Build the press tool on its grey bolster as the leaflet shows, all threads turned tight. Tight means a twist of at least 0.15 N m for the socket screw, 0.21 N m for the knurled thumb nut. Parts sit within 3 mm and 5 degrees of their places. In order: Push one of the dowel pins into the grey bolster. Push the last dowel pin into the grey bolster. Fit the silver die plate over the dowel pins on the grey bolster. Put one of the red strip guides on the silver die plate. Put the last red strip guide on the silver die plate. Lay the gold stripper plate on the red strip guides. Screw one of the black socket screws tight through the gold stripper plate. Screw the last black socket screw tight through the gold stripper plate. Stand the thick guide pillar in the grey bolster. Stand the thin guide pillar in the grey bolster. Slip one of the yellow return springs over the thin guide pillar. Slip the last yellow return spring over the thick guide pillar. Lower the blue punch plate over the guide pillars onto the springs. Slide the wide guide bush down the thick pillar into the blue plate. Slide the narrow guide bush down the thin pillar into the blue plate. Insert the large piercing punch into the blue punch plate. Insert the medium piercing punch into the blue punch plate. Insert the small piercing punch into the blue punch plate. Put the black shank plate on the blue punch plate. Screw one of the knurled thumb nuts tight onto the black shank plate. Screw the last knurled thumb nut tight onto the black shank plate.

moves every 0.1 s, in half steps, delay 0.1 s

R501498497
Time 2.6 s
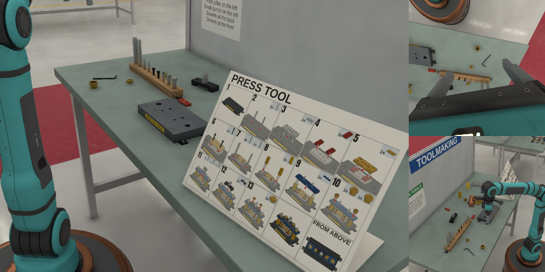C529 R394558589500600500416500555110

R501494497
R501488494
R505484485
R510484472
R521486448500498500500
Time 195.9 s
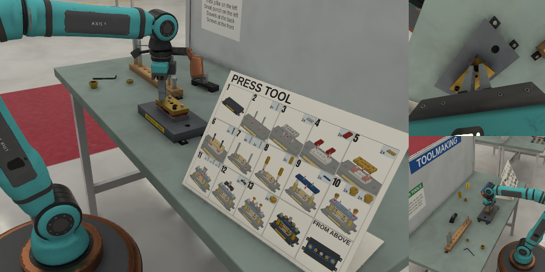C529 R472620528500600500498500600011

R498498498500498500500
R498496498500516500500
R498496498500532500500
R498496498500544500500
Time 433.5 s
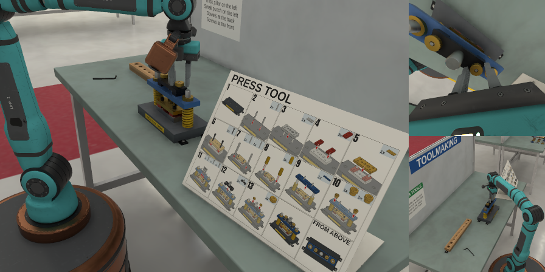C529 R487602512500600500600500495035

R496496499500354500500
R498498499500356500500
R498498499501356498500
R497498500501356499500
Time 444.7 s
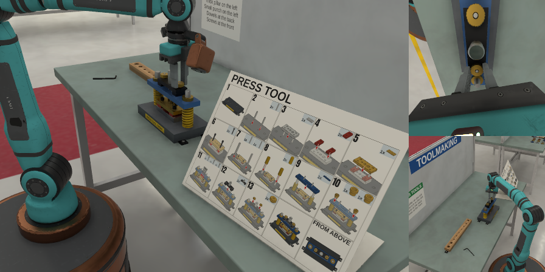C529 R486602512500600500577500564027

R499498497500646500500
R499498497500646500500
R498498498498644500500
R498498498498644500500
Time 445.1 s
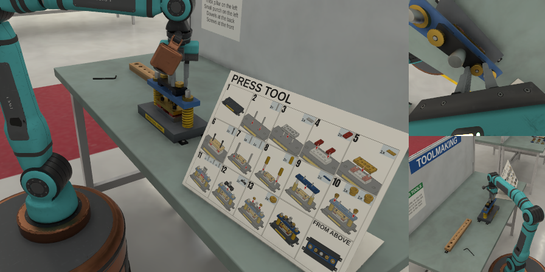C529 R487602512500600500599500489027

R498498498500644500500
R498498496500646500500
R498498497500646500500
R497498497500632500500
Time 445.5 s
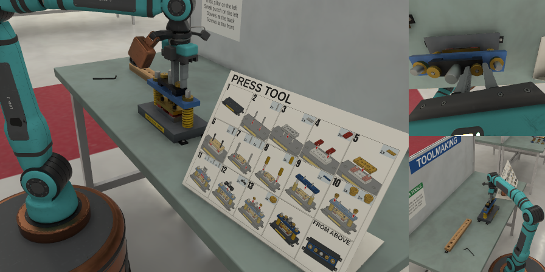C529 R487602512500600500561500421027

R497498498500592500500
hold
hold
hold
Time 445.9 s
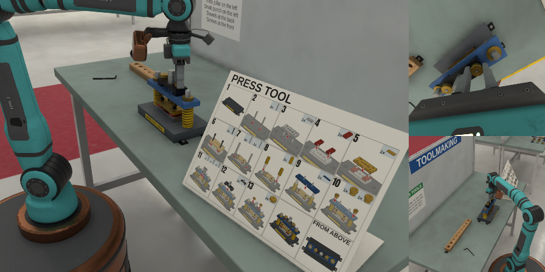C529 R487602512500600500516500401027

hold
hold
R496498497500498500510
R496498497500490500508
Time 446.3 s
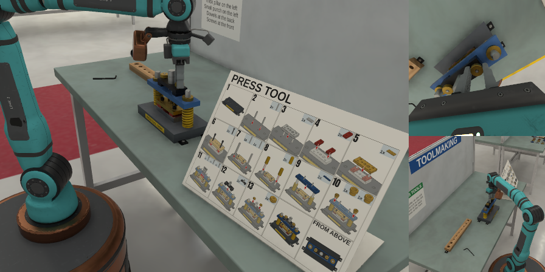C529 R487602512500600500515500401029

R498498500500452500500
R498498500500410500500
R498498500500378500500
R498498499500364500500
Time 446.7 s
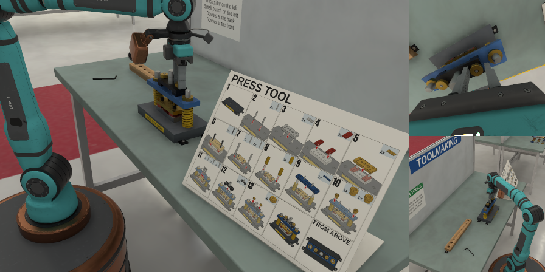C529 R487603512500600500543500410035

R497498501500358500500
R497498500500356500500
R497498500500354500500
R497496499500354500500
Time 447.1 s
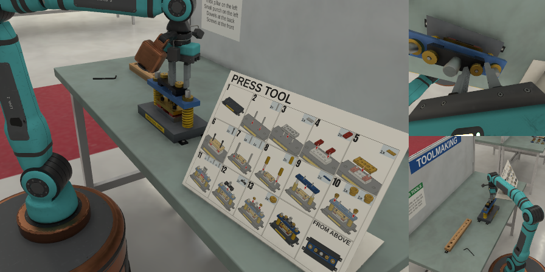C529 R487603512500600500594500466035

R498496499500356498500
R496496500500356498500
R496498499500356498500
R496498499500354500500
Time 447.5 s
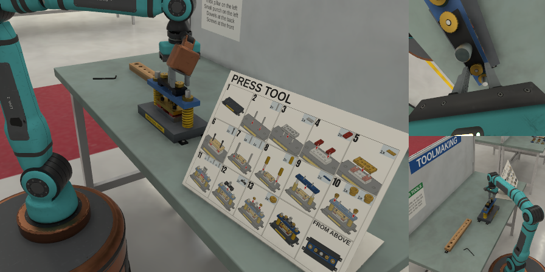C529 R487602512500600500590500544035

R498498499500354500500
R497498500500356500500
R497498499502356499500
R497498499502356499500
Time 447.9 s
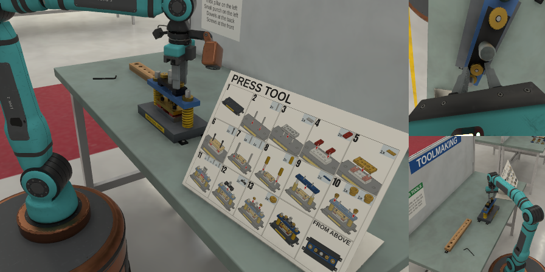C529 R487603512500600500530500595035

R498498498502356500500
R498498500500356498500
R496496499500354498500
R496496498501354498500
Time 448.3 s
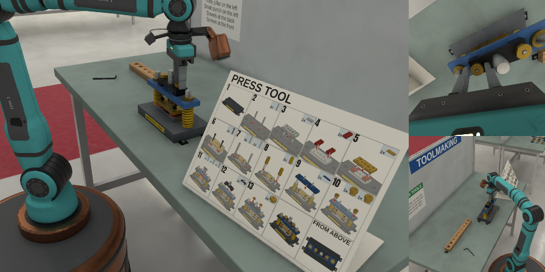C529 R487603512500600500453500588035

R497498498500354500500
R497498500501356501500
R497498499501356502500
R497498499500356500500
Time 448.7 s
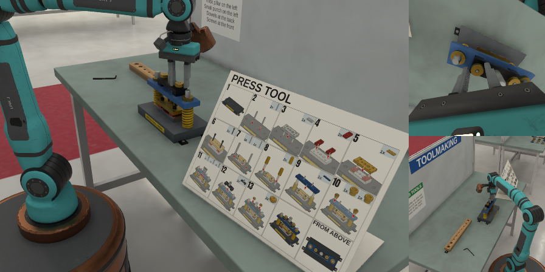C529 R487603512500600500404500527035

R498498498500356500500
R498498500500356500500
R498498500500356500500
R498498499500354500500
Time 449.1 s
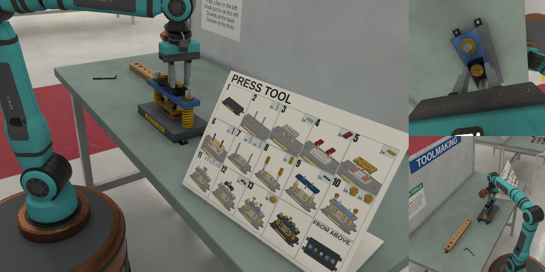C529 R487603512500600500414500450035

R497496500500356500480
R497496500499384501500
R497498499498428501500
R497498499500494500500
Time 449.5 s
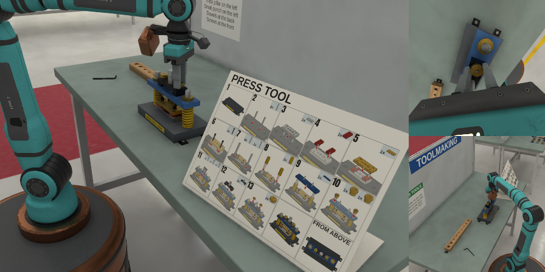C529 R487603512500600500470500405027

R498498499500560500500
R498498499500608500500
R497498499500632500500
R497498499500640500500
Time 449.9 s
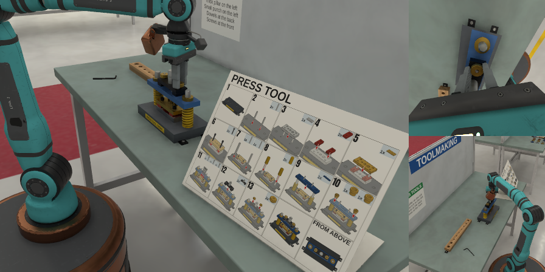C529 R487603512500600500443500418027

R497498500500644500500
R497496500500644500500
R497496501500646500500
R498496499500644500500
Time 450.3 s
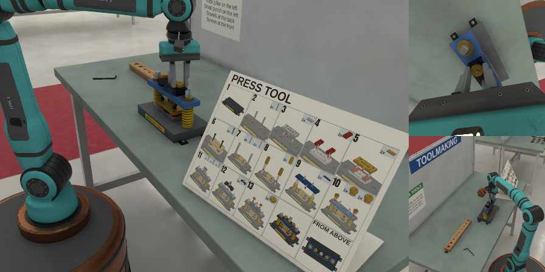C529 R487603512500600500401500483027

R498496500500644500500
R498496500502644500500
R498496501502646499500
R497496499502646499500
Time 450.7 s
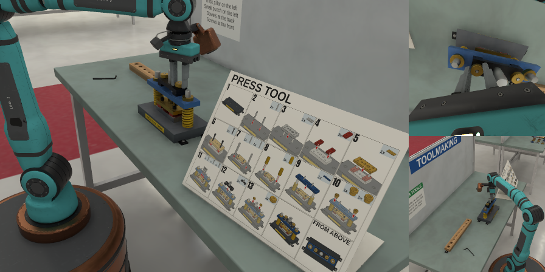C529 R487603512500600500419500559027

R499496499500646500500
R498496499500644500500
R500496500500644500500
R500496500500644500500
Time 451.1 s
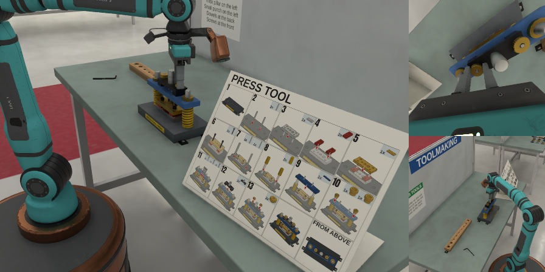C529 R486603512500600500487500599027

R500496498500646500500
R496498499500464500500
hold
hold
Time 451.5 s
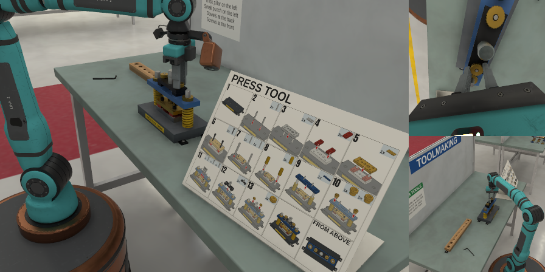C529 R487603512500600501540500591027

hold
hold
R496496500500502500500
R494496500500524498500
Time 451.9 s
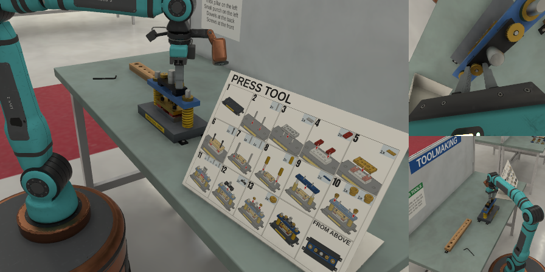C529 R487603512500600500502500600026

R494494500500540498500
R494494498500544500500
R496494498500534500500
hold
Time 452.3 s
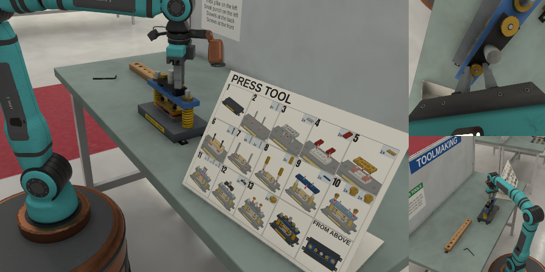C529 R486603512500600500521500598026

hold
hold
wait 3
R496494501
R496492501
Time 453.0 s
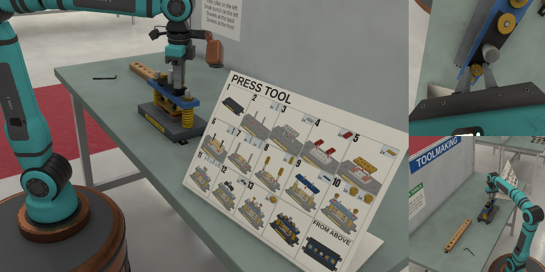C529 R486603512500600500526500597026

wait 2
R496492501500510500500
R496492501500520500500
R496492501500526500500
R496492501500528500500
R496492501500522500500
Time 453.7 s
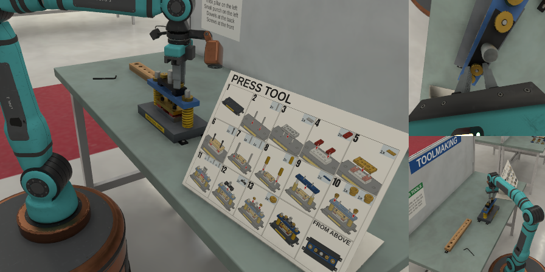C529 R486603512500600500532500595026

hold
hold
hold
R496492500502504499500
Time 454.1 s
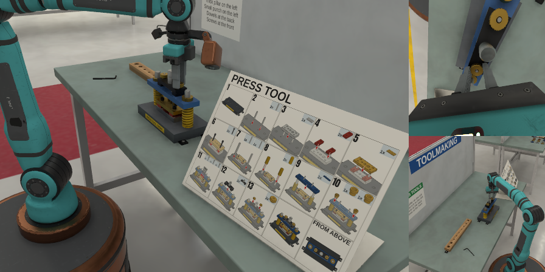C529 R486603512500600499540501592027

hold
hold
R496492502502502499510
R498492501502502499508
hold
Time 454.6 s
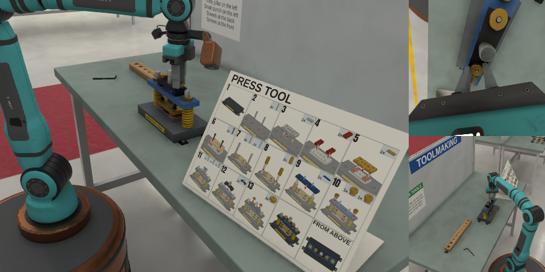C529 R486603512500600500540500592030

R499498498500502500500
hold
hold
hold
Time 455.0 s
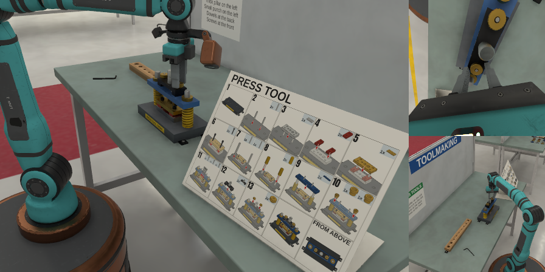C529 R486602512500600500541500591035

hold
hold
R496500500
hold
hold
R497500499
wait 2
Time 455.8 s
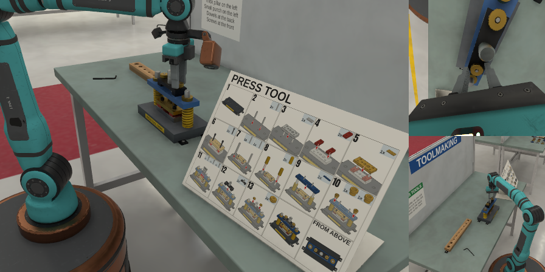C529 R486602512500600500541500591035

hold
R497470499
R497440499
R496404500
R492382497500500500526
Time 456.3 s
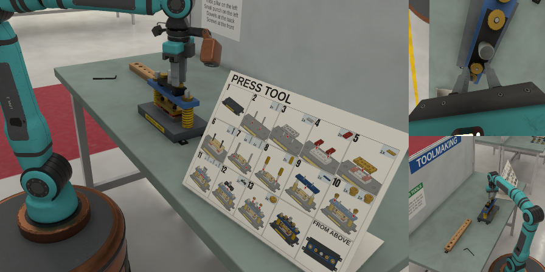C529 R486599512500600500541500591035

R476368487
R463366477
R452380471
R452404471
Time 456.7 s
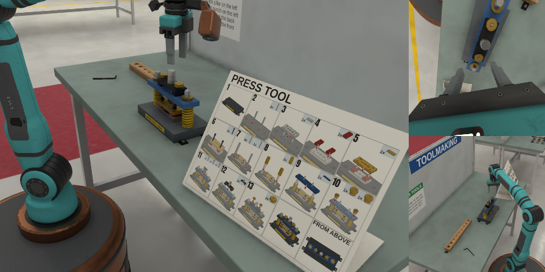C529 R484580511500600500541500591061

R464448479
R478490486
R490524493
R497540497
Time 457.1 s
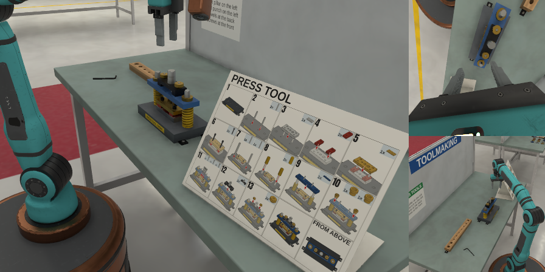C529 R478569507500600500541500591061

R497534499
hold
hold
hold
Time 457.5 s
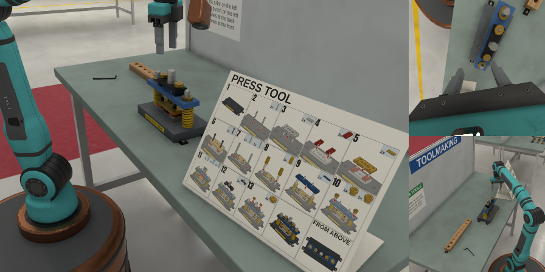C529 R478575507500600500541500591061

hold
hold
hold
hold
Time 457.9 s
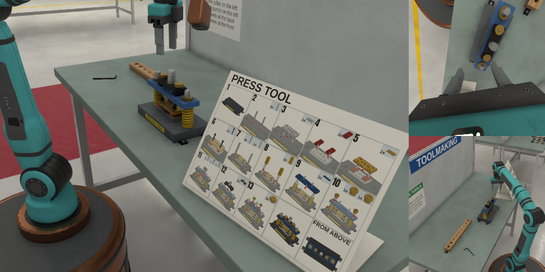C529 R478575507500600500541500591061

hold
hold
hold
hold
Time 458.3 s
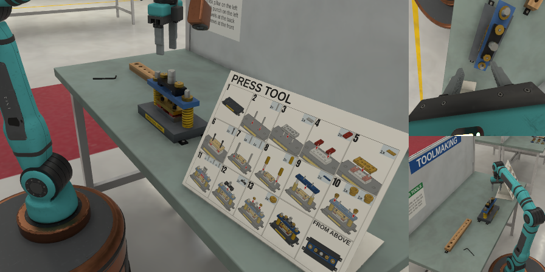C529 R478575507500600500541500591061

done
